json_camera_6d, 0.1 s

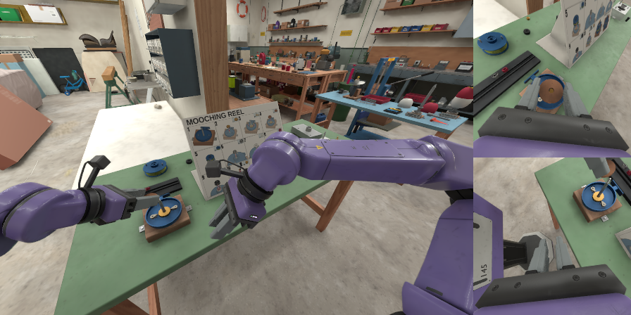R -43 157 351, -56 75 35, -26 -56 79, 18. L -254 112 446, 34 13 93, 90 26 -36, 46. Base. Camera 494, 0 -81 -58
{"right": {"position": [-0.043, 0.157, 0.351], "rotation": [-0.784, -0.353, -0.510, -0.258, -0.562, 0.786], "gripper": 0.018}, "left": {"position": [-0.254, 0.112, 0.446], "rotation": [0.288, -0.957, 0.024, 0.895, 0.260, -0.362], "gripper": 0.046}, "base": [0.000, 0.000, 0.000]}

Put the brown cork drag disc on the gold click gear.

{"right": {"position": [-0.043, 0.157, 0.351], "rotation": [-0.785, -0.353, -0.510, -0.258, -0.561, 0.786], "gripper": 0.018}, "left": {"position": [-0.247, 0.106, 0.462], "rotation": [0.288, -0.957, 0.025, 0.895, 0.260, -0.362], "gripper": 0.038}, "base": [0.000, 0.000, 0.000]}
